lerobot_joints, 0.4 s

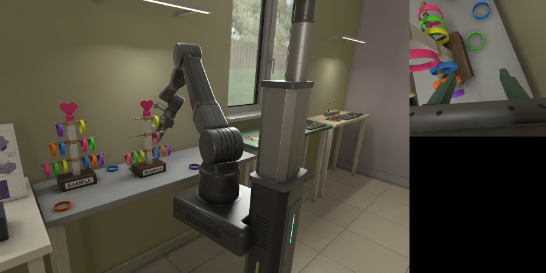R joints 23 53 61 34 76 -100, 621 -168 153, 10 54 -83, 92 -37 -13, 72. Torso joints 451. Base. Camera -419 636 522, 63 -73 -27, -75 -66 3
{"j1.pos": 23.0, "j2.pos": 53.2, "j3.pos": 61.2, "j4.pos": 33.6, "j5.pos": 76.3, "j6.pos": -100.2, "grip.pos": 66, "t1.pos": 450.8, "forward.pos": 0.0, "left.pos": 0.0, "turn_left.pos": 0.0}

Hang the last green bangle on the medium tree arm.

{"j1.pos": 12.4, "j2.pos": 51.9, "j3.pos": 60.3, "j4.pos": 19.8, "j5.pos": 70.5, "j6.pos": -75.9, "grip.pos": 66, "t1.pos": 450.7, "forward.pos": 0.0, "left.pos": -0.1, "turn_left.pos": 0.0}
